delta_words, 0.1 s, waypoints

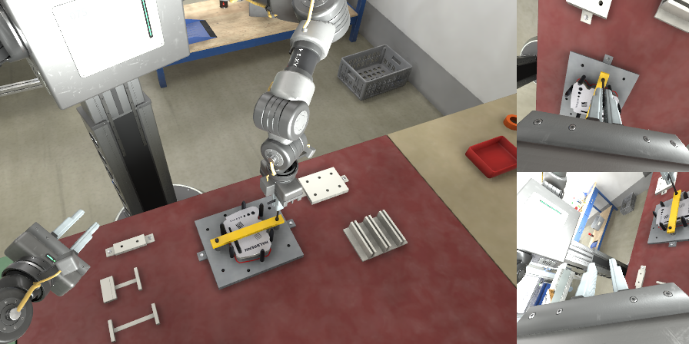R -302 604 348, 21 36 91, 68 61 -40, 24. L 63 780 510, 0 100 -1, 47 -1 -88, 5. Camera 911, 2 79 61, 100 -2 0

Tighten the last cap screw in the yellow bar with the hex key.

R right 1 near 1 tipleft 1 L down 3 away 2 cw 33 close 5
